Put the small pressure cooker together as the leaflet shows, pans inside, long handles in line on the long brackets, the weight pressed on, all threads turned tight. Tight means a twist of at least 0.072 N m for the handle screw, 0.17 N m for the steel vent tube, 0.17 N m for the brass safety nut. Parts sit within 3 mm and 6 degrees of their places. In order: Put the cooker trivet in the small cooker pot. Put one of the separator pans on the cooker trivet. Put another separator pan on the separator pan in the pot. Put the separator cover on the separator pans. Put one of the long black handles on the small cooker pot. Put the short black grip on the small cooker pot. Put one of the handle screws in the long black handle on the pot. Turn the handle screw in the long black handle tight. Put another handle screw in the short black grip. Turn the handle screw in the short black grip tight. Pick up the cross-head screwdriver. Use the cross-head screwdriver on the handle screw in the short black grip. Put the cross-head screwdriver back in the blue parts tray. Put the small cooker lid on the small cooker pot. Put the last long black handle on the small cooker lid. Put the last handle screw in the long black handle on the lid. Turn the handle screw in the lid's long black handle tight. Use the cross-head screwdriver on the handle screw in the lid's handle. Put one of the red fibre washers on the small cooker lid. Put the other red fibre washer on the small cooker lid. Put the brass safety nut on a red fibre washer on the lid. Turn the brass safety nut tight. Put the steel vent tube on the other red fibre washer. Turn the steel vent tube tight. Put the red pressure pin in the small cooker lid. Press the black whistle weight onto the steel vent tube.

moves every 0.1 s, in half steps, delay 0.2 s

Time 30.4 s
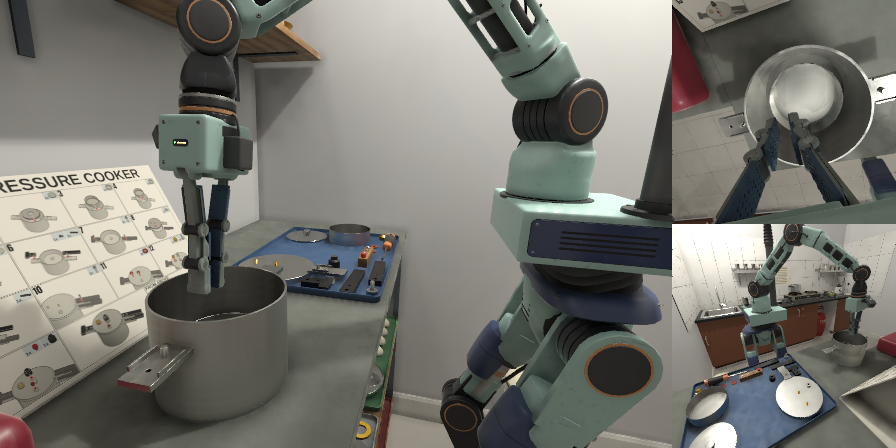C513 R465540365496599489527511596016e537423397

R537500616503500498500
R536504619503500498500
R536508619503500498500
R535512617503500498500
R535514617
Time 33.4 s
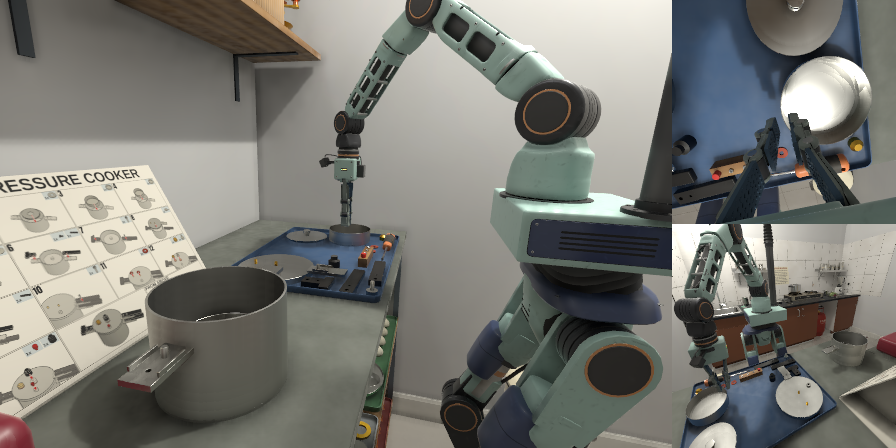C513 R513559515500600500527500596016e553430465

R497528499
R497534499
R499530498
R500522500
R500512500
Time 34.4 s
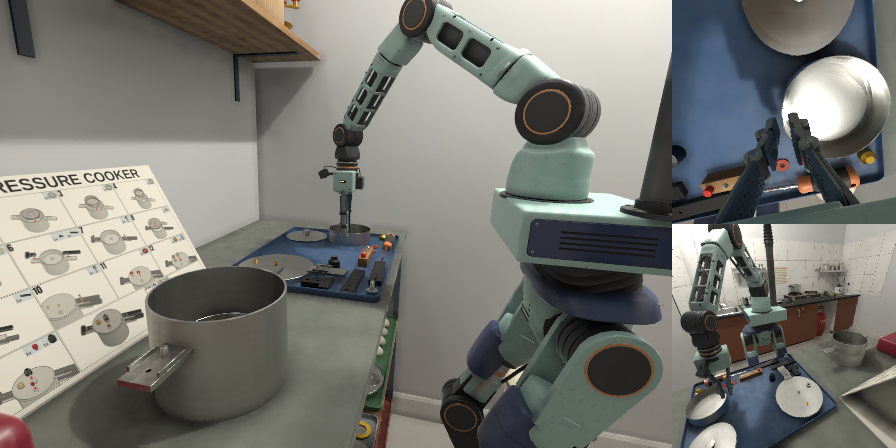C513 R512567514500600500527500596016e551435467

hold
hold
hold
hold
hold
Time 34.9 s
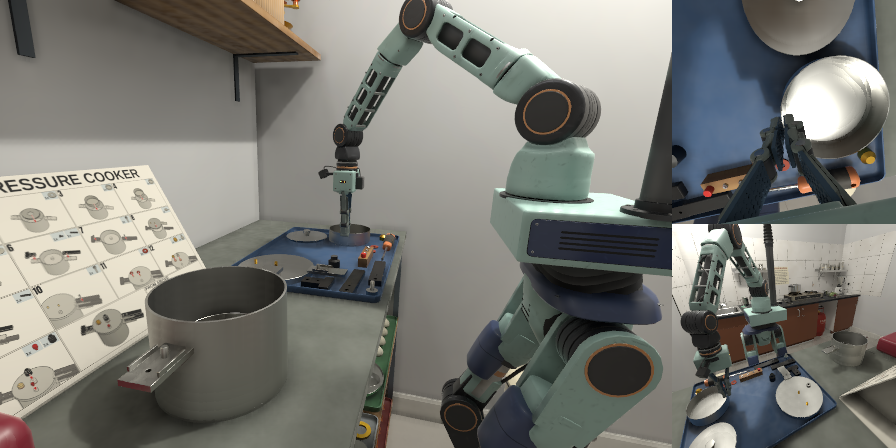C513 R512567514500600500527500596004e551435467

hold
R501488502
R501474497
R492460474
R484454448
R475460422502500499500
R470470404
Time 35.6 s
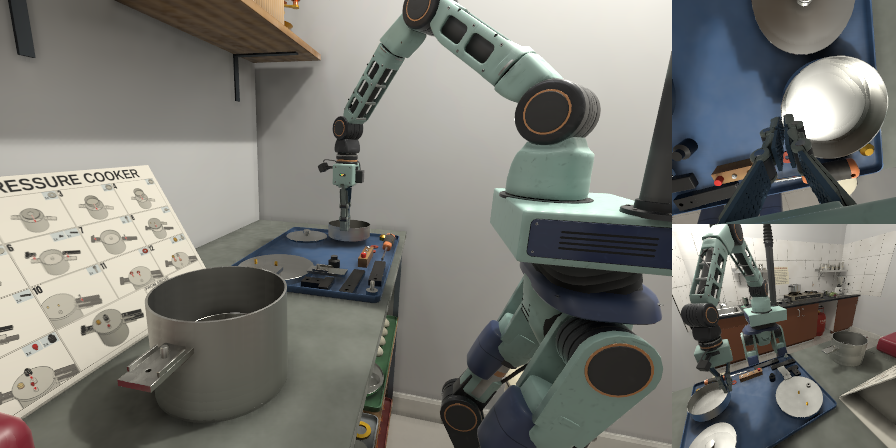C513 R511560509499600500527500596004e552429462

R467476396
R466478395
R468478398
R469476395
R470476397
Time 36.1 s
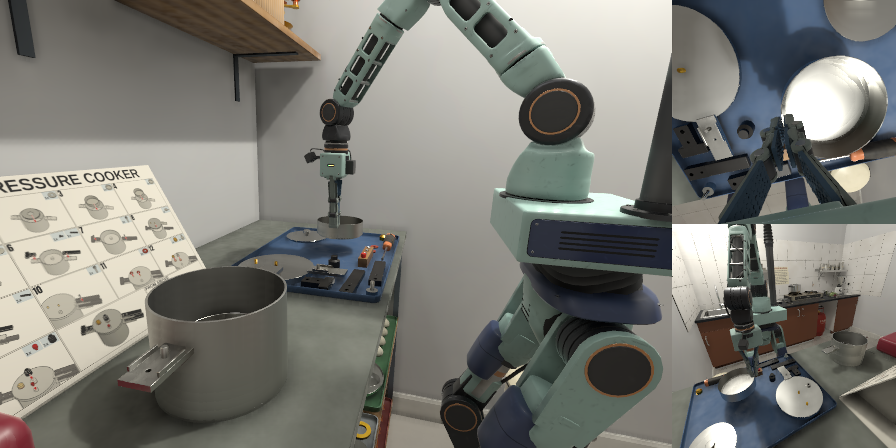C513 R502553481500600501527499596004e550419445

R468476394
R466478395
R468478398
R468476398
R468476398
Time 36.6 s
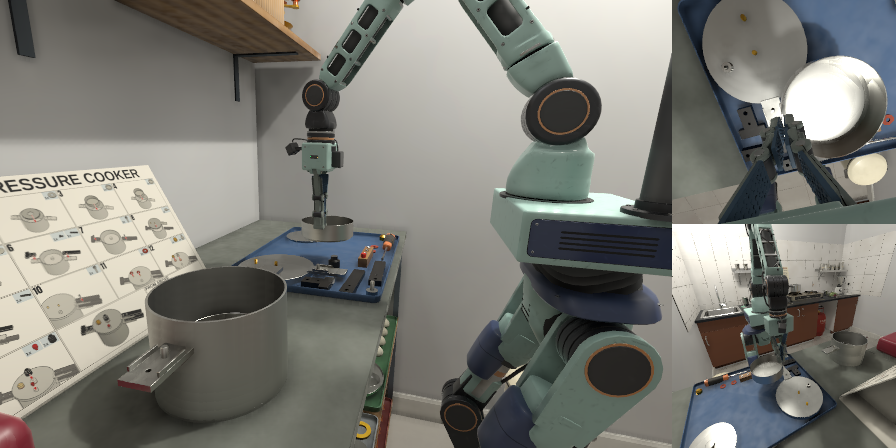C513 R493547453500600501527499596004e550414430

R467478396
R467478396
R467476396
R469476395
R470478397
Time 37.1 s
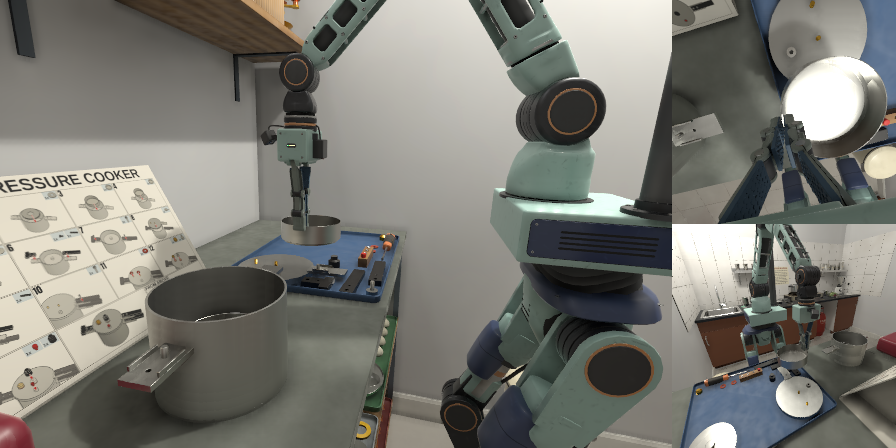C513 R484540424500600501527499596004e549413417

R468480398
R467478396
R469478395
R470480397
R470484397
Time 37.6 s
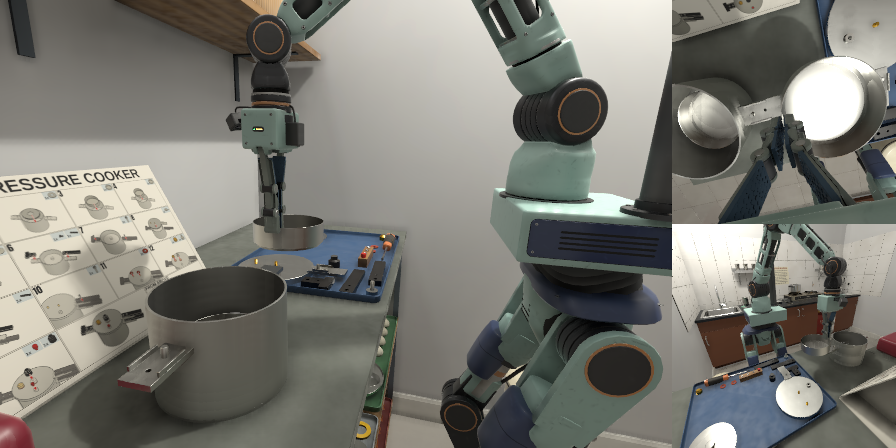C513 R475534396500600501527499596004e546415406

R469488395
R467490396
R467492396
R467494396
R469494400
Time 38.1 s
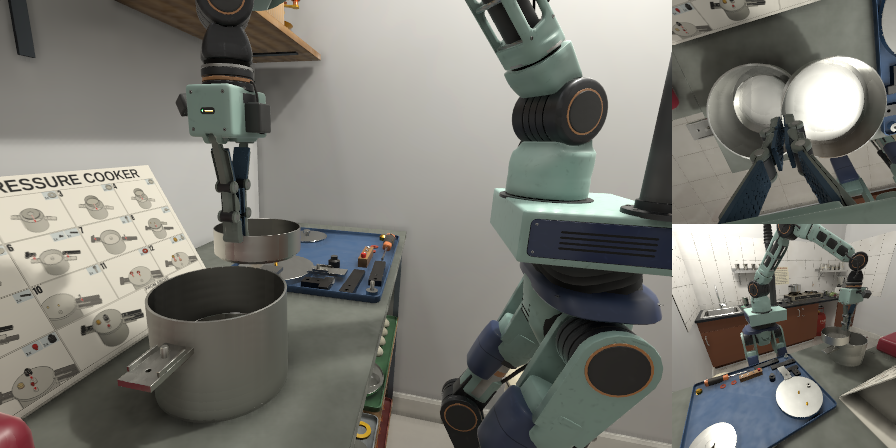C513 R465531365501600501527499596004e539422394

R472494407
R481504438
R489512466
R495510489
R501504497
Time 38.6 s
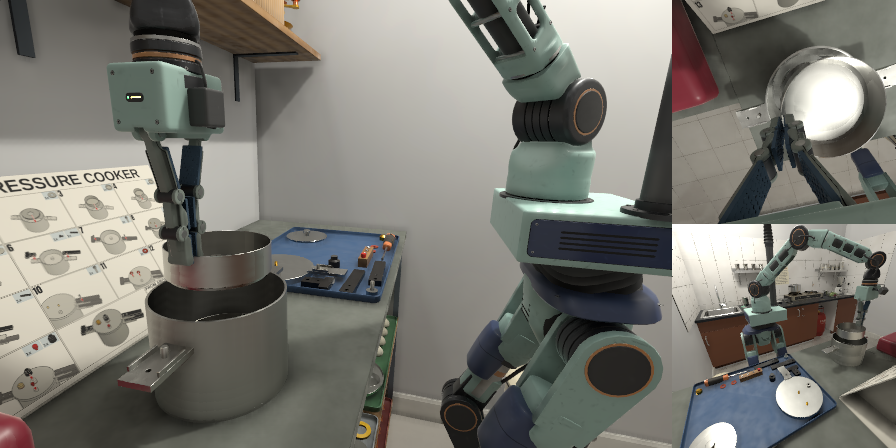C513 R459531347500600501527499596004e533432383

hold
R500500500
hold
hold
R502508503
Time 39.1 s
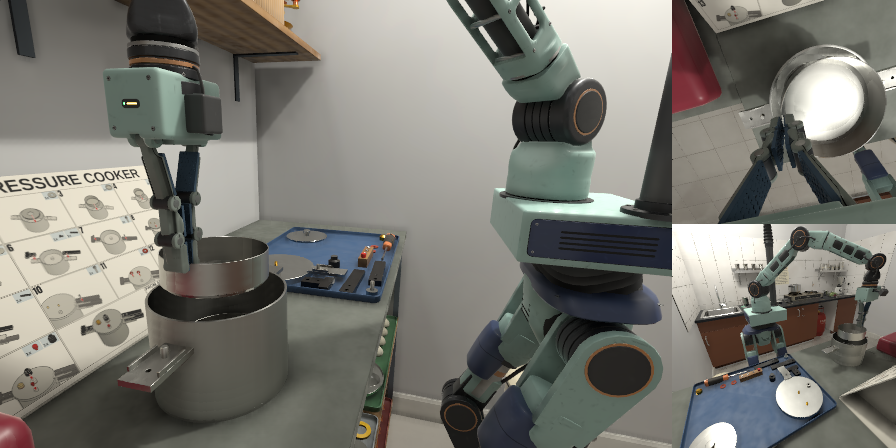C513 R459532347500600500527500596004e533433383

R505520507497502499500
R505538507
R502552503496500501500
R502560499
R501558502
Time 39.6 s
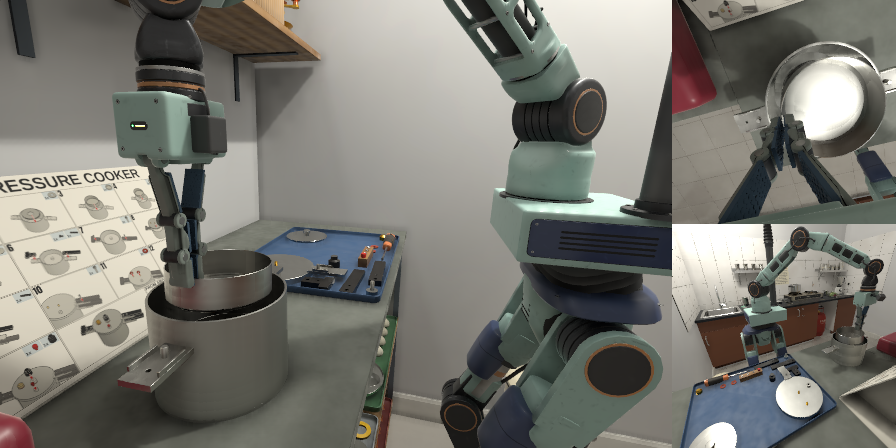C513 R460542348500600497528503596004e532434384

R500542500
R500528500
R503514501
R501506502498500501500
R500500500
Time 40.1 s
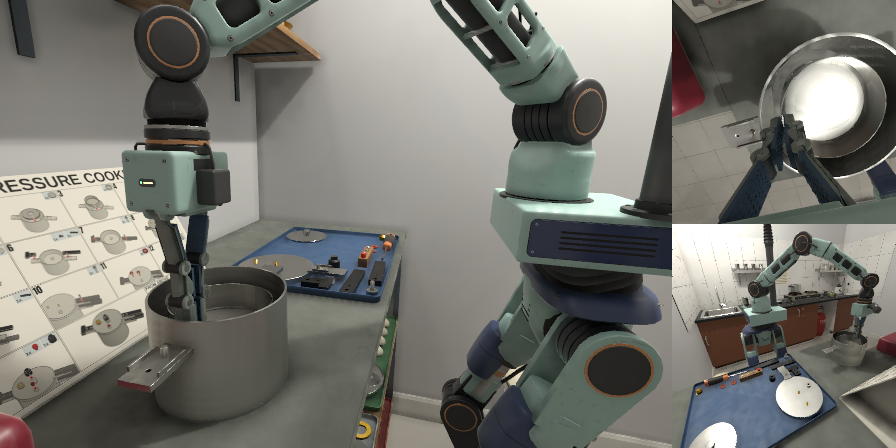C513 R460551348500600497528503596004e529438383

hold
hold
hold
R500504500
R500508500
R500510500497500499500
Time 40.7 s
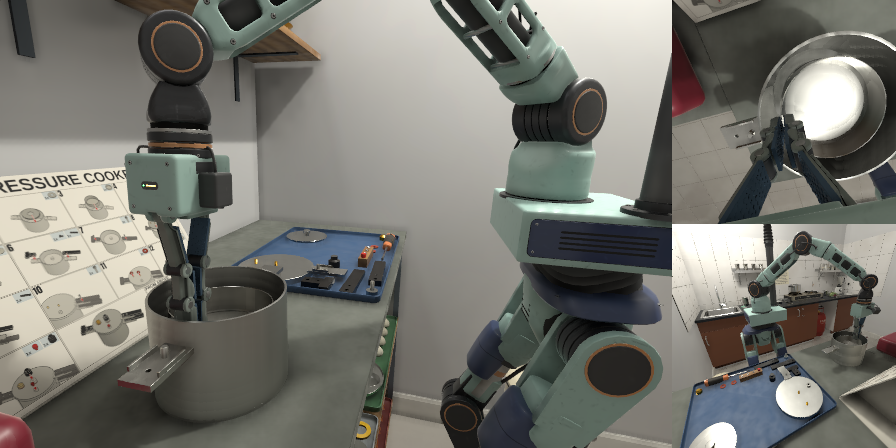C513 R460551348499600496528504596004e529438383

R500510500494500502500
R500510500492500503500
R500510500492500503500
R499508498494500502500
R499506498496500501500
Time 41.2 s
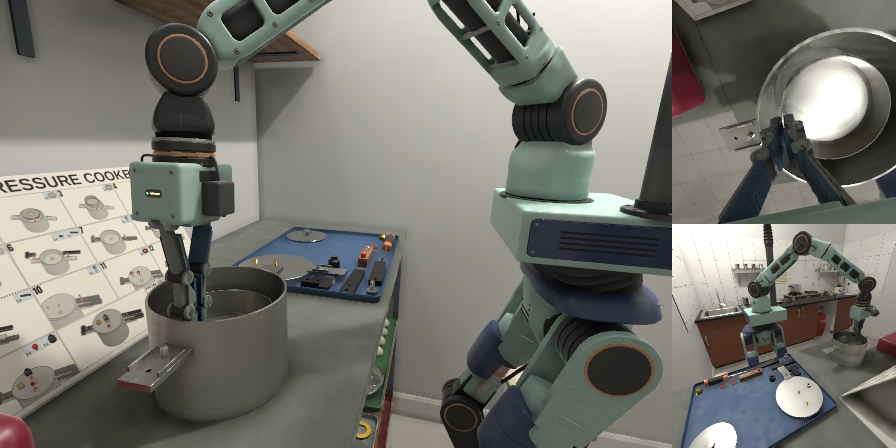C513 R460554348498600492528508596004e528438385

hold
hold
hold
R500500500497500499510
R500500500497500499503
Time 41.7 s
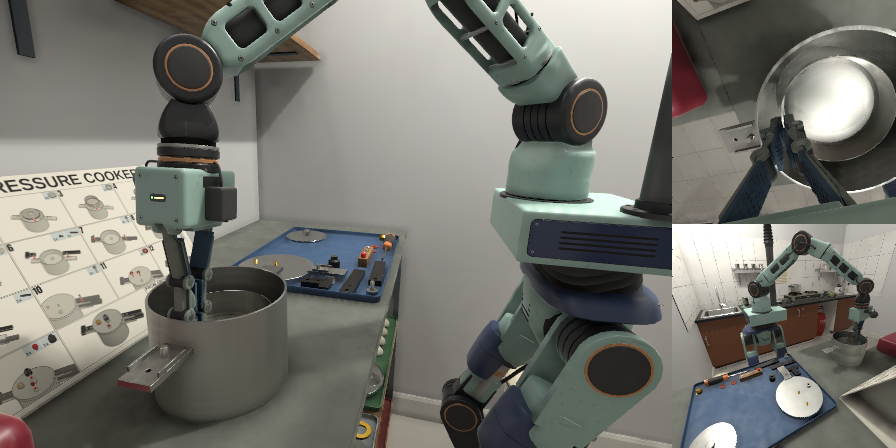C513 R460555347497599490527510596004e528438386

hold
hold
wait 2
R500494500
R501484502
R501462504
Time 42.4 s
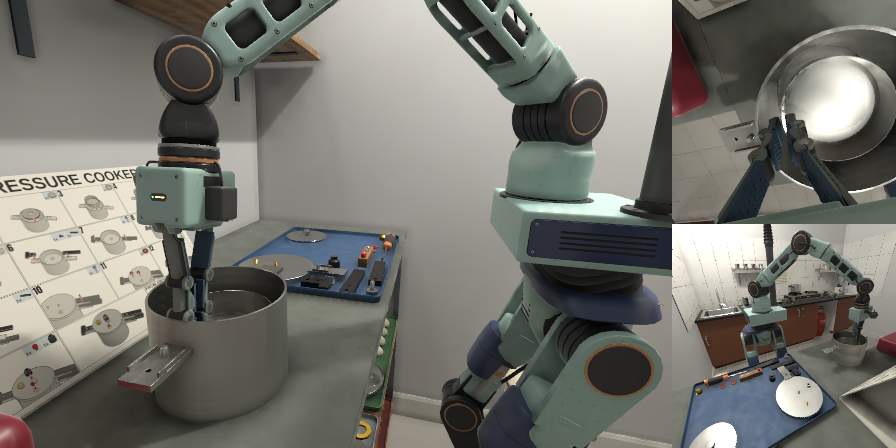C513 R460554347498599489528511595008e528437387

R502444513500500500528
R505440543
R509448576502500499500
R511470607
R513490620503500498500
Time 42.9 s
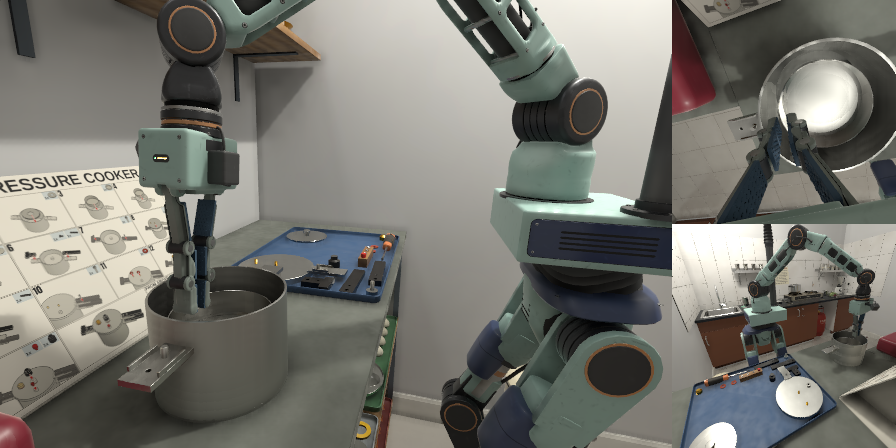C513 R461542354497599489528511595022e533428393

R513500625
R513502627
R511502629503500501500
R513506627504500499500
R514510622
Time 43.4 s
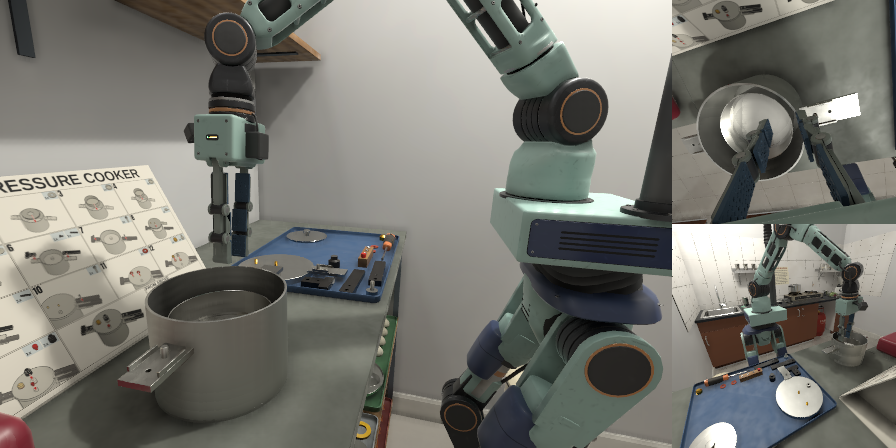C513 R465540387497600490528510596036e538421409

R512514626503500498500
R513516627
R515518626504500499500
R515518626
R513518625
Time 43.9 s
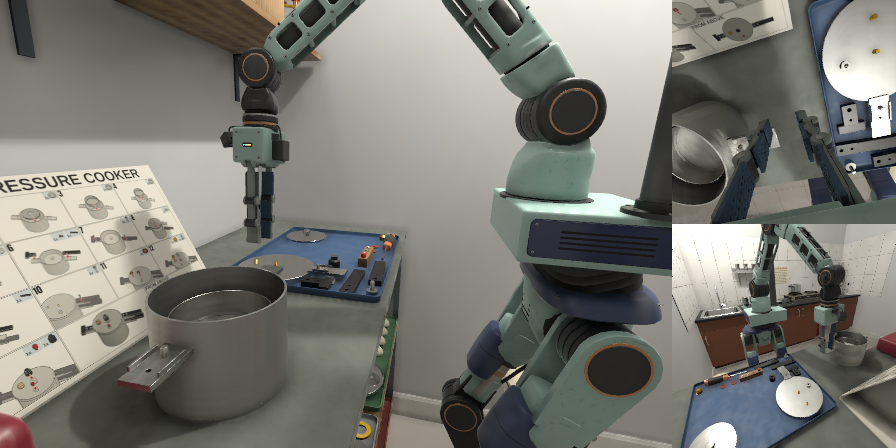C513 R469543422498600493528507596036e539421423

R513518627503500498500
R512518626
R514518622503500501500
R515518626
R513518625504500499500
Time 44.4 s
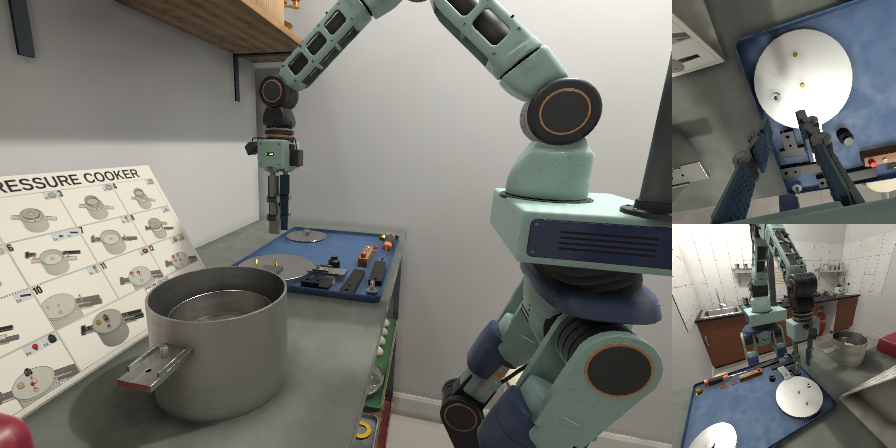C513 R472548456499600495527505596036e538426439

R513516625
R513516625
R515518626503500501500
R512520626
R512518623504500499500
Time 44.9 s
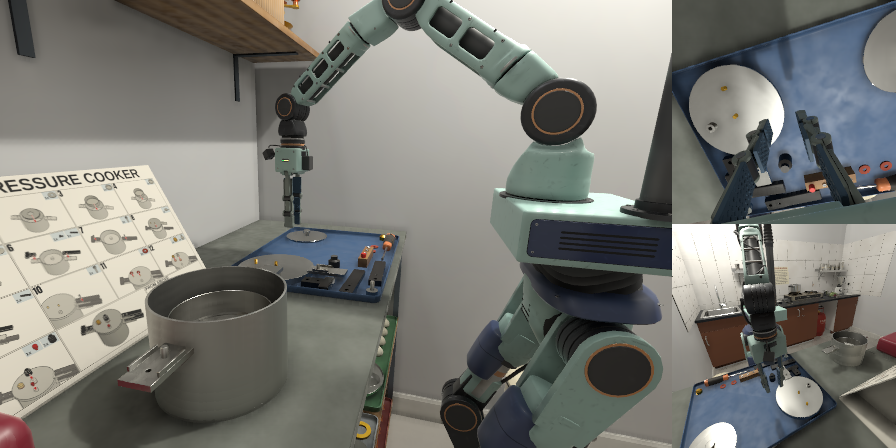C513 R476553490500600496527504596036e538436455

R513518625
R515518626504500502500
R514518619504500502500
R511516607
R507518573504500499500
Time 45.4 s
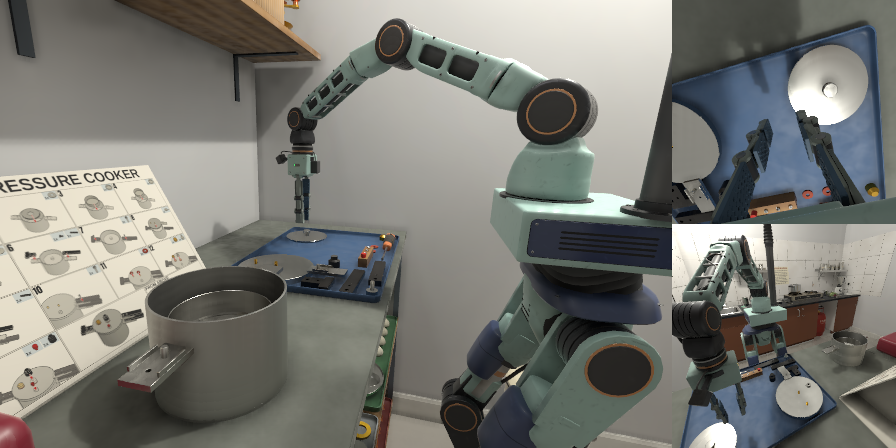C513 R480558525500600498527502596036e538456472

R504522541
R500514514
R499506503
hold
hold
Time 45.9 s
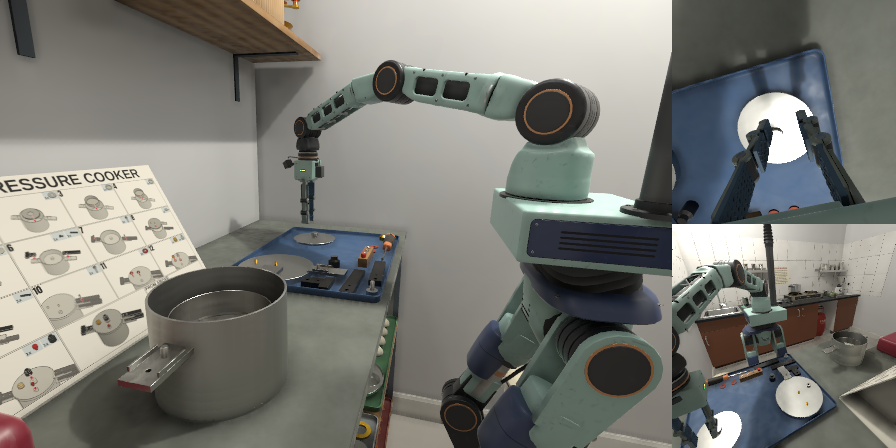C513 R482562538500600500527500596036e538467477

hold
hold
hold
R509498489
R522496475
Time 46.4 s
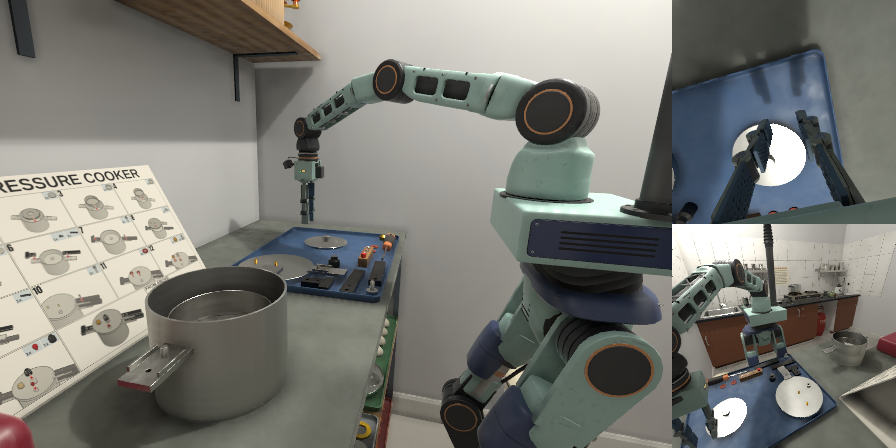C513 R482562538500600500527500596036e538467476

R538492459
R550492446
R555490440
R552492445
R535504463
